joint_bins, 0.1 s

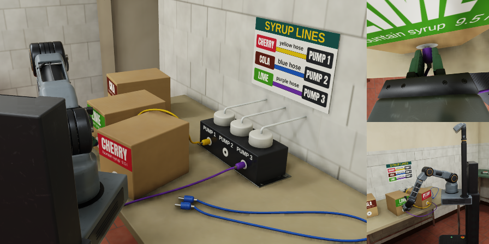R joints -35 62 86 110 -49 136, 570 193 62, 51 -50 -69, -70 -71 0, 20. Torso joints 579. Base. Camera -750 -469 751, 90 20 -39, 22 -98 0

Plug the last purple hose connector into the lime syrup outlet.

129 128 127 128 128 127 1 128 128 128 128
